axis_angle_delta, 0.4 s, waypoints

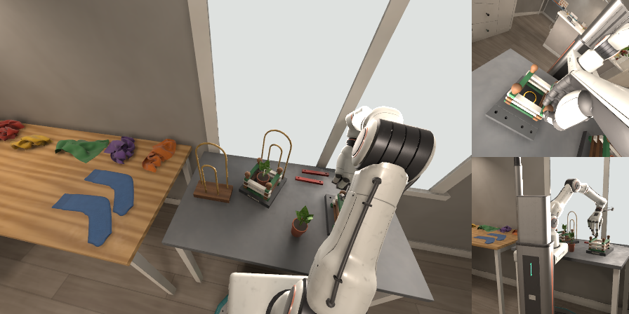R 496 -275 144, -1 0 -100, -98 21 1, 13, tips 20 52 176, 34 82 178, 9 90 178, -14 59 80, -31 59 73. Base. Camera 23 158 792, 71 3 -70, 4 -100 0

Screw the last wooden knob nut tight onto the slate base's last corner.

position: 0.0 0.0 0.0; rotation: 0.02 0.00 -1.00 11.3; gripper: 0.0; thumb: 0.7 3.0 -1.2; index: -0.4 -1.5 -0.6; middle: -0.1 -1.8 -0.8; ring: 0.0 0.1 -0.1; little: 0.0 0.0 0.0
base: 0.0 0.0 0.0
